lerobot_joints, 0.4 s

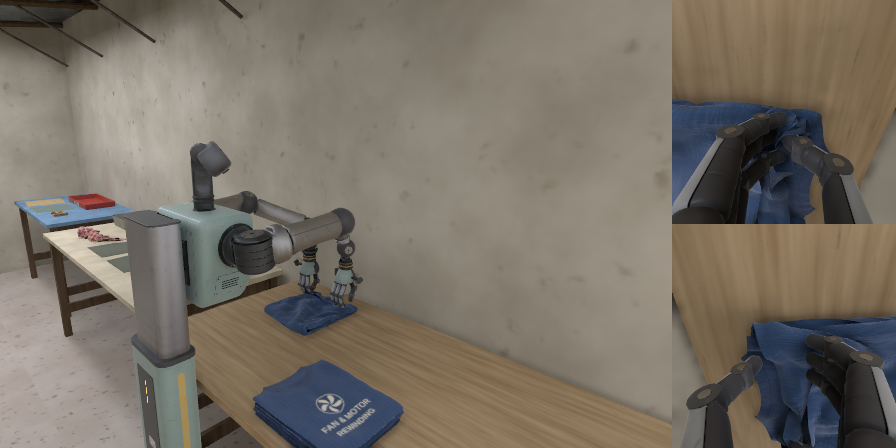R joints 97 4 -122 62 -65 21 -31, 632 -65 59, 0 0 -100, -100 -2 0, 50, tips 0 -34 145, 23 34 146, 0 33 147, -23 33 146. L joints 95 17 -119 70 -65 14 -36, 626 148 42, 1 -1 -100, 100 -1 1, 3, tips 0 6 143, 23 -6 145, 0 -15 148, -23 -2 143. Torso joints 724. Base. Camera -570 -1180 804, 69 68 -24, 70 -71 1
{"right_j1.pos": 97.0, "right_j2.pos": 4.3, "right_j3.pos": -122.0, "right_j4.pos": 61.5, "right_j5.pos": -65.0, "right_j6.pos": 20.8, "right_j7.pos": -31.1, "right_grip.pos": 39, "right_thumb_x.pos": 0.0, "right_thumb_y.pos": -34.4, "right_thumb_z.pos": 144.8, "right_index_x.pos": 23.0, "right_index_y.pos": 33.5, "right_index_z.pos": 146.4, "right_middle_x.pos": 0.0, "right_middle_y.pos": 33.1, "right_middle_z.pos": 146.6, "right_ring_x.pos": -23.0, "right_ring_y.pos": 33.1, "right_ring_z.pos": 146.4, "left_j1.pos": 95.3, "left_j2.pos": 17.3, "left_j3.pos": -118.9, "left_j4.pos": 69.9, "left_j5.pos": -65.1, "left_j6.pos": 13.7, "left_j7.pos": -36.1, "left_grip.pos": 2, "left_thumb_x.pos": 0.0, "left_thumb_y.pos": 6.2, "left_thumb_z.pos": 143.0, "left_index_x.pos": 23.0, "left_index_y.pos": -6.0, "left_index_z.pos": 145.1, "left_middle_x.pos": 0.0, "left_middle_y.pos": -14.6, "left_middle_z.pos": 147.5, "left_ring_x.pos": -23.0, "left_ring_y.pos": -2.0, "left_ring_z.pos": 143.1, "t1.pos": 723.8, "forward.pos": 0.0, "left.pos": 0.0, "turn_left.pos": 0.0}

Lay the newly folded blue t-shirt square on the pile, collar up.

{"right_j1.pos": 96.3, "right_j2.pos": 2.6, "right_j3.pos": -123.1, "right_j4.pos": 57.6, "right_j5.pos": -65.7, "right_j6.pos": 23.9, "right_j7.pos": -33.1, "right_grip.pos": 38, "right_thumb_x.pos": 0.0, "right_thumb_y.pos": -33.4, "right_thumb_z.pos": 144.8, "right_index_x.pos": 23.0, "right_index_y.pos": 32.5, "right_index_z.pos": 146.4, "right_middle_x.pos": 0.0, "right_middle_y.pos": 31.1, "right_middle_z.pos": 146.6, "right_ring_x.pos": -23.0, "right_ring_y.pos": 32.1, "right_ring_z.pos": 146.4, "left_j1.pos": 94.7, "left_j2.pos": 15.3, "left_j3.pos": -119.6, "left_j4.pos": 65.3, "left_j5.pos": -65.5, "left_j6.pos": 16.4, "left_j7.pos": -38.3, "left_grip.pos": 0, "left_thumb_x.pos": 0.0, "left_thumb_y.pos": -4.5, "left_thumb_z.pos": 137.8, "left_index_x.pos": 23.0, "left_index_y.pos": -1.5, "left_index_z.pos": 143.2, "left_middle_x.pos": 0.0, "left_middle_y.pos": -2.2, "left_middle_z.pos": 143.3, "left_ring_x.pos": -23.0, "left_ring_y.pos": -1.8, "left_ring_z.pos": 143.0, "t1.pos": 723.8, "forward.pos": 0.0, "left.pos": 0.0, "turn_left.pos": 0.0}
